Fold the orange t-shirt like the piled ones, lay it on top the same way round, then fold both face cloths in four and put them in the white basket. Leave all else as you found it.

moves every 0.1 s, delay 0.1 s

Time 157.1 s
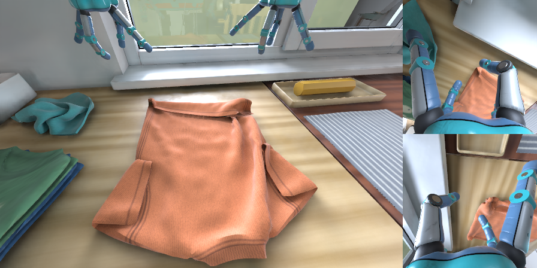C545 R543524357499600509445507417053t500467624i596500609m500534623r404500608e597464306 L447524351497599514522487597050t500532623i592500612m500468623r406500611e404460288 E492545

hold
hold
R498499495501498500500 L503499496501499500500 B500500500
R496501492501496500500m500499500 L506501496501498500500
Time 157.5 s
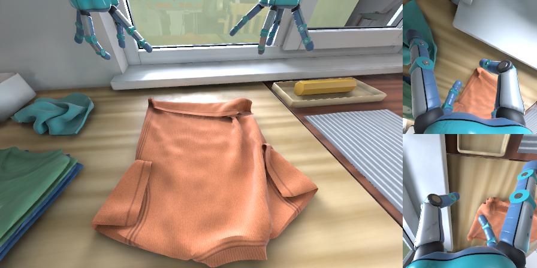C545 R542525357499600509445507417053t500467624i596500609m500534623r404500608e597464306 L448525351497599514522487597050t500532623i592500612m500469623r406500611e404460288 E492545

R494503489502495499500 L509503494502497499500
R493503486503493499500t500502500 L512503491502497499500t500499500m500501500
R491505482504491499500t500501500m500499500 L513504490503496499500
R490507481504490499500t500502500m500499500 L516507490503495499500t500498500m500502500r497500498
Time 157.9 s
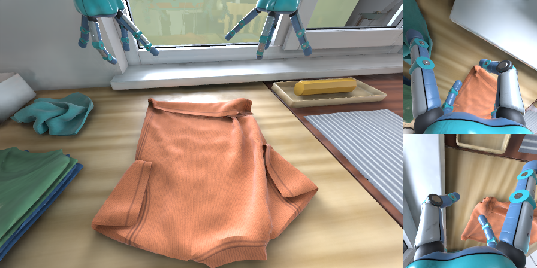C545 R540527353500599512453511412052t500467623i596500609m500533623r404500608e599465305 L452526348498599516518485597050t500531623i592500612m500469623r406500611e404460288 E492545

R490508482504490499500m500499500 L516509490503495499500t500499500i503500497m500501500r497500497
R490508483504490499500m500499500 L514509490503495499500t500498500i504500496m500502500r498500498
R490510483504489499500m500498500 L514509491503495499500t500500499i503500497m500501500
R491511483504489499500t500501500m500499500 L513510492503495499500
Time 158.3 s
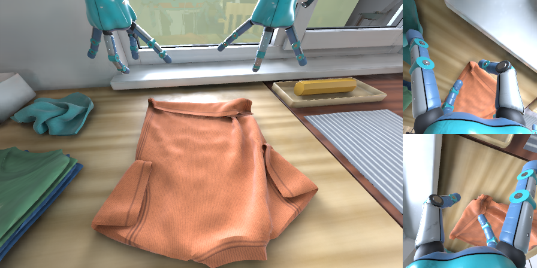C545 R535531345499598518468517407049t500469623i596500609m500532623r404500608e600466304 L458531344498598521510480597046t500529623i592500612m500470623r404500609e405462288 E492545

R492511484504489499500m500498500 L512511492504495499500
R492511486504489498500t500502500 L512512493504495499500i504500496m500501500
R492511487504490498500t500505498i499500501m500493498r501500501 L511512494503495499500t500496499i504500497m500506498r501500501
R493512488504490499500t500501500i500500499m500499500r501500500 L510512494503495500500t500499501i505500496m500501500r499500500
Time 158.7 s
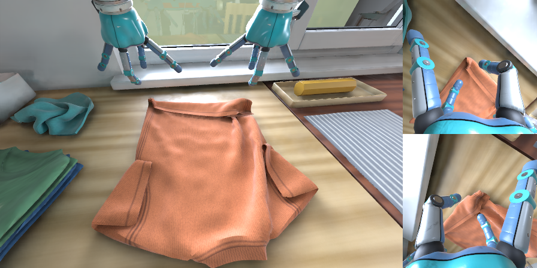C545 R531536339498597524484524404046t500470623i596500609m500530623r404500608e600468305 L464536342498597525502475597046t500530622i592500612m500471623r404500609e407464289 E492545

R494513489504490499500r500500499 L509512495503495500500t500498500i503500497m500505499r501500500
R494513489504490499500r499500499 L508513496503496499500t500501501i502500498m500497501r500500499
R494514490504492499500i502500498m500501500r499500500 L507515497503496499500i502500498r499500499
R495515492503494499500i502500498 L506516497503497499500m500497501
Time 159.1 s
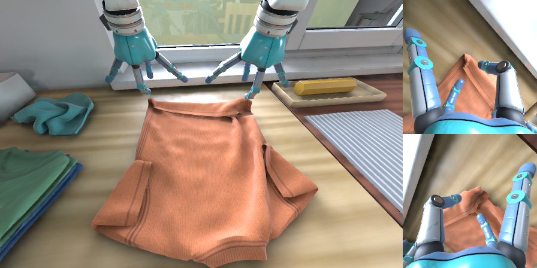C545 R528543335496595530499530404044t500471623i593500611m500529623r404500608e599472305 L467543340496596529495471595042t500528623i594500611m500474623r407500611e410468290 E492545

R496517492502495499500i502500498r500500501 L507516498502498499500
R495517493502495499500 L506517498502498499500
R496516494502495499500i502500498 L504516498502497500500
R498514496502496499500i502500498r499500499 L503514498502498500500
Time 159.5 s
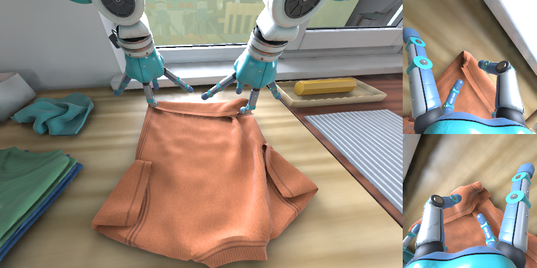C545 R526551332496595532507533406044t500471623i592500612m500529623r405500609e597476305 L470550340496595532491468594044t500529623i595500610m500471623r405500610e412473290 E492545

R498511497502497499500i502500498 L503511499502499500500
R499508497501498499500i504500496e496503501 L502507499
R500503498 L501503499
L500500499
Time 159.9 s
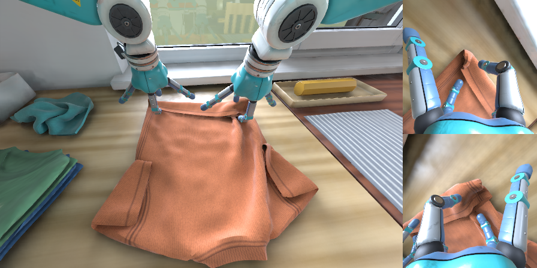C545 R526555332496594534511534407044t500471623i591500613m500529623r405500610e595479305 L471555339496594534489466593044t500529623i595500610m500471623r405500610e414476290 E492545

R500499499
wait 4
L500499499
R500499499
L500500499
R500500499
